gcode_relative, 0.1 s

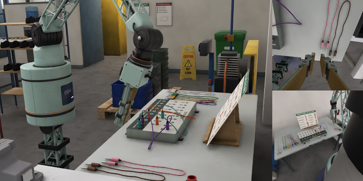R 679 -473 175, -35 -6 -94, 1 -100 6, 21. Base. Camera 1190 -1620 633, -35 90 -26, 94 35 -4

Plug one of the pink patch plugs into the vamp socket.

G91 G1 X2.0 Y-9.2 Z-11.9 A0.6 B3.2 C-0.6 S20.8
